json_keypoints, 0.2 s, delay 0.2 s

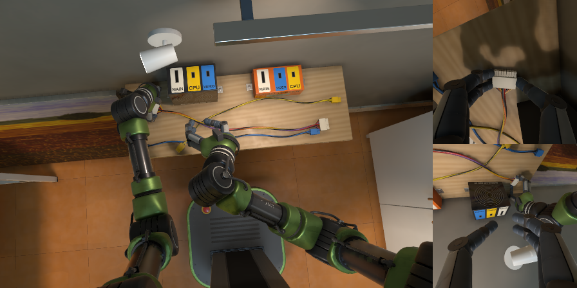R 421 102 1090, 62 37 -69, -30 93 22, 25, tips 0 -21 145, 12 20 147, -12 20 147. L 541 261 856, -2 1 -100, 91 -41 -2, 34, tips 0 26 144, 12 -25 146, -12 -26 146. Base. Camera 254 75 1952, 13 -1 -99, -9 -100 0
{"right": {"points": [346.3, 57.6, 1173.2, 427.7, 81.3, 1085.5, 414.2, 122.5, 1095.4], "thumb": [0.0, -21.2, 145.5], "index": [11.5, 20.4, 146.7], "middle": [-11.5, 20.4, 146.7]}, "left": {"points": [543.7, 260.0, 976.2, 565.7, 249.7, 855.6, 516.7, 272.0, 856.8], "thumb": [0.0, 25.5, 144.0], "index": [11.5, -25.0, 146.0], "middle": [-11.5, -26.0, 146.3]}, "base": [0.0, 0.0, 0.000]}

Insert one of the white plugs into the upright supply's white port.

{"right": {"points": [339.8, 63.7, 1169.9, 422.5, 86.7, 1083.1, 409.7, 128.3, 1093.5], "thumb": [0.0, -21.4, 145.5], "index": [11.5, 20.7, 146.8], "middle": [-11.5, 20.7, 146.8]}, "left": {"points": [505.0, 266.1, 1017.9, 520.2, 240.3, 900.0, 483.6, 253.4, 898.9], "thumb": [0.0, 8.2, 138.8], "index": [11.5, -10.0, 142.0], "middle": [-11.5, -9.0, 141.3]}}
